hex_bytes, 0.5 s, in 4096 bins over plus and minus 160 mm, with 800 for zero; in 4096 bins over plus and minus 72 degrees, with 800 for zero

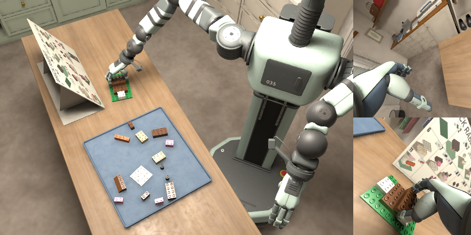R -263 1231 1076, 0 100 -1, -97 0 -26, 57, tips 12 6 104, 20 76 105, 5 76 105, -9 36 47. L 269 890 345, 0 100 0, 41 0 91, 81, tips 13 10 103, 18 -89 104, 3 -89 105, -11 -90 102. Base. Camera 1280, 0 82 58, 100 0 0

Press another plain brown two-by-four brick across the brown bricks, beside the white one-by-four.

7FB7EB88780080080077A8008008008008008008008008008008008007F98027FF800800800000800800800800800800800800800800800800800800800
